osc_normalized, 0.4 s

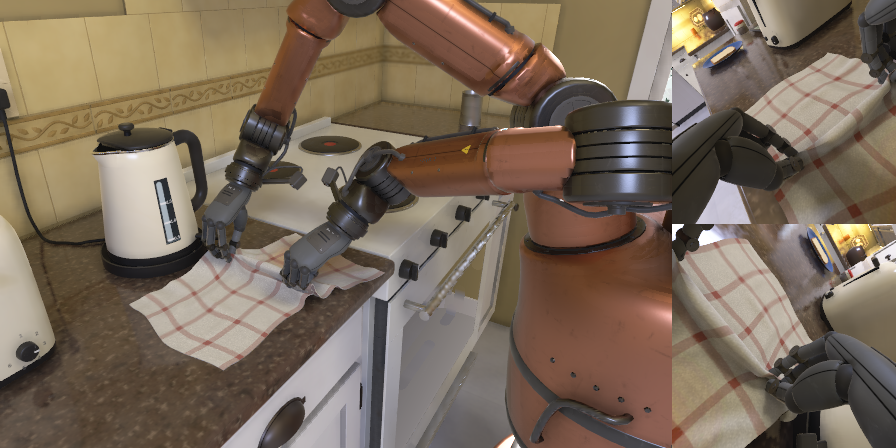R 221 -622 948, 1 -6 -100, 100 -4 1, 0, tips 14 36 103, 20 48 105, 3 47 105, -11 43 102. L 233 -474 947, -8 -38 -92, -98 20 0, 0, tips 15 -34 103, 15 -46 104, 6 -38 53, -8 -36 47. Camera 740 -80 1353, -76 -48 -43, -53 85 0

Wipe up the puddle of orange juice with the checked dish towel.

[0.058, 0.003, 0.179, 0.000, 0.000, 0.000, 1.00, 0.000, 0.000, 0.000, -0.002, -0.007, -0.002, 0.000, 0.000, 0.000, 0.000, -0.007, 0.000, 0.053, -0.003, 0.179, 0.000, 0.000, 0.000, 1.00, -0.006, 0.038, 0.019, -0.013, -0.044, 0.019, 0.000, 0.000, 0.000, 0.000, -0.006, -0.006]
